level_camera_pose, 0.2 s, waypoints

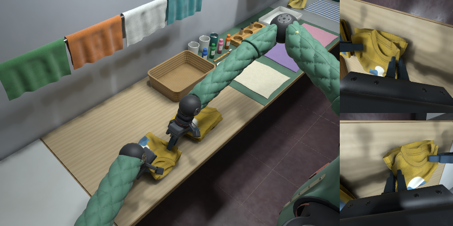R 20 971 755, -35 90 -27, -55 -43 -72, 7. L -68 972 648, 20 90 38, -62 42 -67, 7. Base. Camera 1027, 1 71 70, 100 -2 0
R505743439465590473445457428007 L483743412520590538438542433007 B500500500

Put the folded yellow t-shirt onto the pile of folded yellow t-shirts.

R504738440464589473450457424005 L483738413516590541440542432006
